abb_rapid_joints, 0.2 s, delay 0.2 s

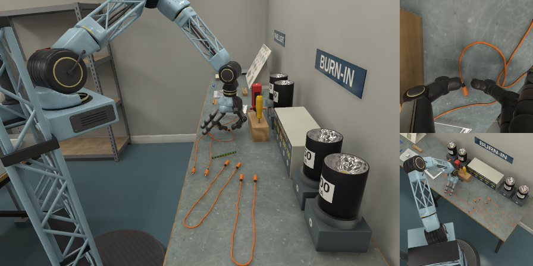R joints -12 58 -38 106 -117 -42 -31, 677 -164 27, 2 9 -100, -82 58 3, 17, tips 0 -21 158, 30 124 157, 0 19 160, -30 124 157. Torso joints 574. Base. Camera -148 -926 547, 58 69 -43, 74 -67 -8
MoveAbsJ [-11.9,58.0,-38.5,105.9,-116.6,-42.4,-31.2], vmax, fine, tool0;
g_MoveTo 17.0;
Set_thumb [0.0,-21.2,157.8];
Set_index [30.3,124.5,157.2];
Set_middle [0.0,19.0,160.1];
Set_ring [-30.3,124.2,157.5];
Set_torso [573.7];
Set_base [0.0,0.0,0.0];

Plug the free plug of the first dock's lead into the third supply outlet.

MoveAbsJ [-12.0,58.4,-38.3,105.3,-116.6,-42.4,-31.2], vmax, fine, tool0;
g_MoveTo 17.1;
Set_thumb [0.0,-21.7,157.9];
Set_index [30.3,124.3,157.3];
Set_middle [0.0,19.4,160.0];
Set_ring [-30.3,123.8,158.0];
Set_base [0.1,0.0,0.0];
